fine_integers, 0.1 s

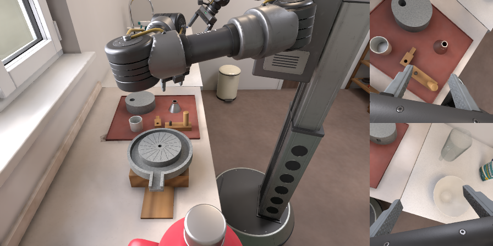R 477 -350 300, 57 18 -80, 71 -60 37, 110. L 430 136 225, 25 -40 -88, -70 -70 11, 65. Base. Camera 128 878 659, 25 -75 -62, -95 -32 0
47727,-34953,30017,25498,13374,9389,11000,42978,13624,22450,26004,-10370,5673,6546,0,0,0

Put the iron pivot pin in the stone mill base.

51204,-31269,27635,24337,15001,8521,11000,43134,14806,16530,27331,-9935,5032,5645,2,0,4
